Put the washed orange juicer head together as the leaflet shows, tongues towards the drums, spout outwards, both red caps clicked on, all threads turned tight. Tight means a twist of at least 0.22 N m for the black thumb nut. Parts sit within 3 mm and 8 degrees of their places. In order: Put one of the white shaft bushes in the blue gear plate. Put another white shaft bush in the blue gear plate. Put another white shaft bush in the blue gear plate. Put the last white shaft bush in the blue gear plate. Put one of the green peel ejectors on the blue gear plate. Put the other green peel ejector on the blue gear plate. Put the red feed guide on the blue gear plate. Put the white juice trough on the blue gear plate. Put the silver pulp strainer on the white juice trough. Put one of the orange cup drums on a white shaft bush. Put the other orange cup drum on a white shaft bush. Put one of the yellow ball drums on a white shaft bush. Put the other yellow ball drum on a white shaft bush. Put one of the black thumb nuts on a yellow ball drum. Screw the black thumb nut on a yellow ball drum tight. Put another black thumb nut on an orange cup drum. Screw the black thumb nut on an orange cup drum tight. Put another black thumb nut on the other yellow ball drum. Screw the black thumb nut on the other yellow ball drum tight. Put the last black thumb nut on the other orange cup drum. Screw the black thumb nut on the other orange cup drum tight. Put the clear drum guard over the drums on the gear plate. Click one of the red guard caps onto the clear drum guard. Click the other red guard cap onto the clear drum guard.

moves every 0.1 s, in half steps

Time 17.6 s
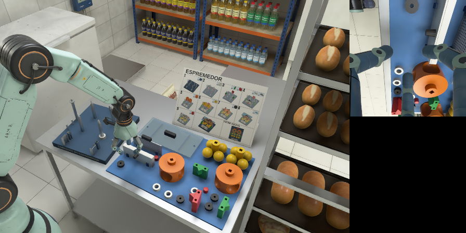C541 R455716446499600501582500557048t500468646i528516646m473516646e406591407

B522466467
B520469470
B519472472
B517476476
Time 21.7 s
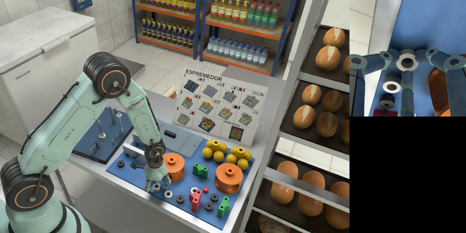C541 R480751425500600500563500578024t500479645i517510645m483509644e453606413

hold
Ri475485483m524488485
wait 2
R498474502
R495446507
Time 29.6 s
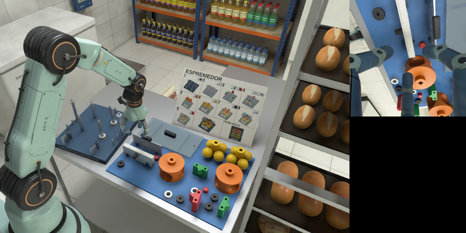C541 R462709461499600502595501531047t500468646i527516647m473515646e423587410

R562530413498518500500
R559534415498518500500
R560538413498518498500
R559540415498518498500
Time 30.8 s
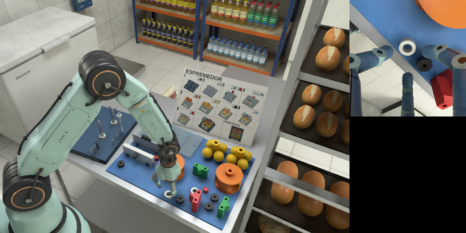C541 R492740417499600500599501486047t500468646i527516647m473515646e452600404

hold
R500502500
hold
hold
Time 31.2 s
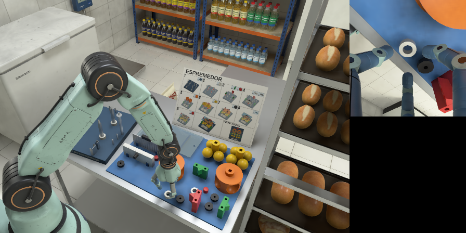C541 R492741417499600500599501485047t500468646i527516647m473515646e453602404

R500522500
R500544500t500503501i497498500m502499501
R500548500t500506498i492495497m507496498
R500538500t500503500i498499500m502499500
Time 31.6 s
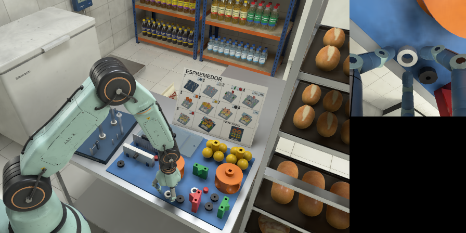C541 R492749417499600500599501485038t500472646i523513646m477513646e458606406

R500522500t500508497i490494496m510494496
Rt500499501i502501501m498501501
hold
Rt500501502i500500502m500500502
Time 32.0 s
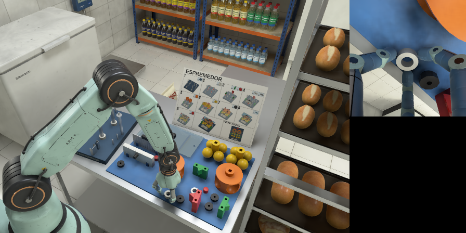C541 R492751417499600500599501485038t500473646i523513646m477513646e459609407

hold
Rt500505500
Rt500505500i496498500m504498500
Rt500506498i493496498m506496498
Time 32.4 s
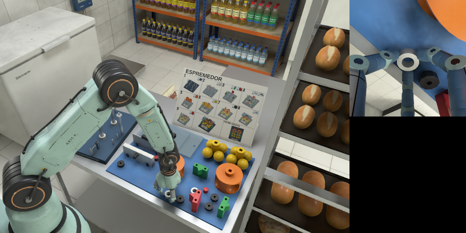C541 R492751417499600500599501485028t500478647i519511647m480511647e459609407

Rt500514494i482490491m517490491
Rt500521489i474485483m526485484
Rt500517491i478487486m522488487
Rt500515492i480488488m519490489
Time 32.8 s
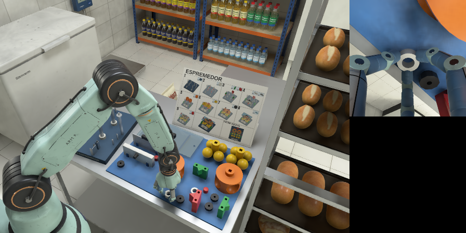C541 R492751417499600500599501485024t500480646i518511646m482509645e459609407

Rt500514493i481489489m518491490
hold
R500496500t500517492i477486486m522489488
R500474500t500521489i473484481m526487483
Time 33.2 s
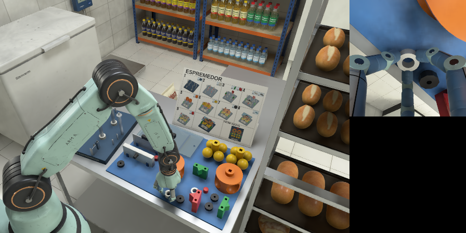C541 R492750417499600500599501485024t500480646i518510646m482509645e459608407

R498450502t500522488i472483480m527486482
R488432510500494500500
R478426525500486500500
R458428542500482500500
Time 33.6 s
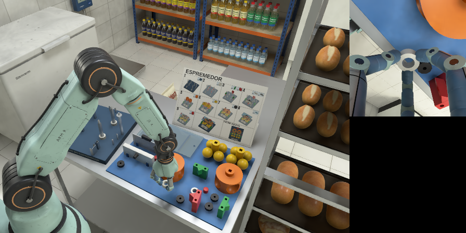C541 R489735420500600500600500492024t500481645i518510646m483509645e450599405

R442436553500482500500
R435446562500484500500
R430452567500486502500
R427460569500488502500
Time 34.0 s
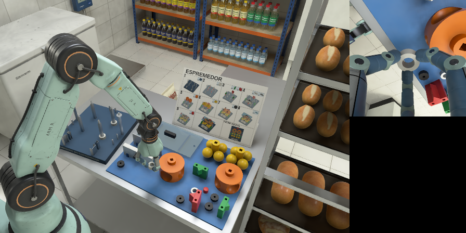C541 R474723434500600500600500504024t500481645i518510646m483509645e435590406

R427466569500490502500
R423470568502490502500
R423474568502488502500
R421476570500488502500
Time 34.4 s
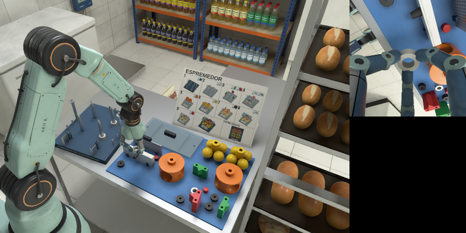C541 R457717449500600499599500513024t500481645i518510646m483509645e424586408

R421478570500490500500
R419480569502490500500
R419482569502490502500m527487483
R419484567502490502500
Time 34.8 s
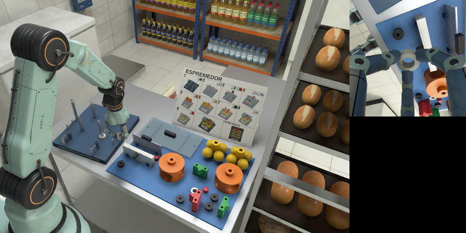C541 R439712464501600500598499520024t500481645i518510646m483510645e416585411

R417486569502490502500
R418488565500490502500
R418490565500490502500
R415492567502490502500
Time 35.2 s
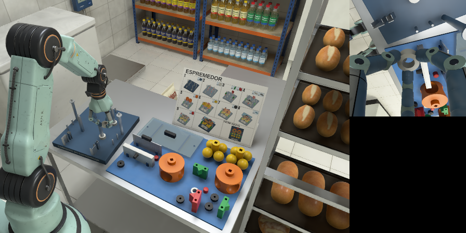C541 R421710479501600499596500528024t500481645i518510646m483510645e410587416

R416494565502488502500
R416494565502488502500
R414496564500488500500
R414500564500486500500
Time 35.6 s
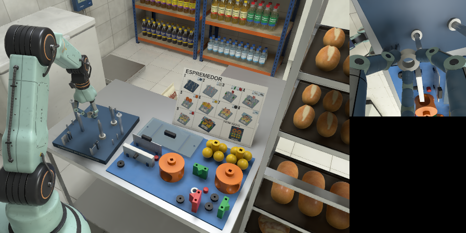C541 R402708493501600499593499537024t500481645i518510646m483510645e403591424

R416506563502486502500
R423512556502484502500
R435516546502482502500
R456522529502484500500
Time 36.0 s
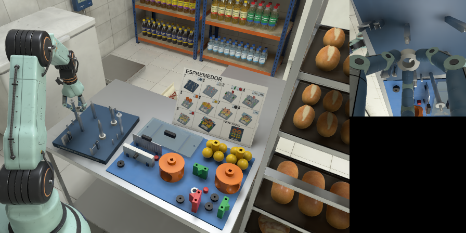C541 R386711504500600499588500548024t500481645i518510646m483510645e396598434

R477526514502488500500t500521489i472482479m527487483
R491516507
R498506502500498502500
hold
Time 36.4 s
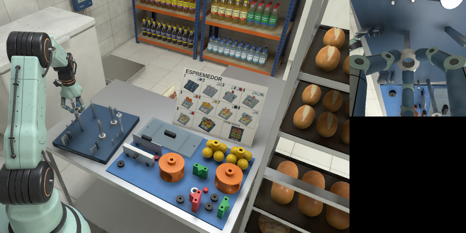C541 R384714506500600500586500552024t500481645i518510646m483510645e395600436

hold
R503506496504500501500
R503514494506500503500
R503518496
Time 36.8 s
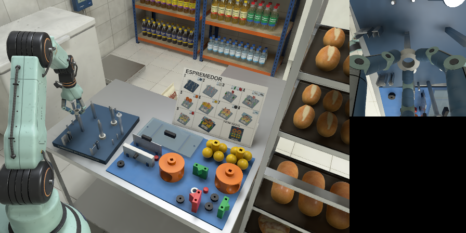C541 R384716505498600502586500552024t500481645i518510646m483510645e395600436

R500518498
R500518500
R500520500
R500520500
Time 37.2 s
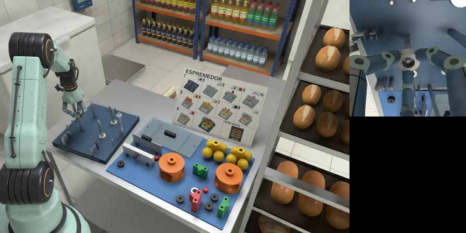C541 R385721505498600502586500552024t500481645i518510646m483510645e395602438

R500518500
R500524500
R500532500i471484479
R500544500
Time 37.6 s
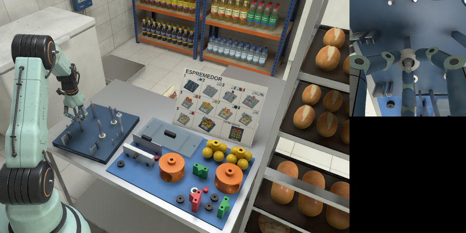C541 R385727505498600502586500552024t500481645i518510646m483510645e395604440

R500556500
R500560500
R500560500t501518491i473485482m524489486
R500548500t501514494i479488487m518492491
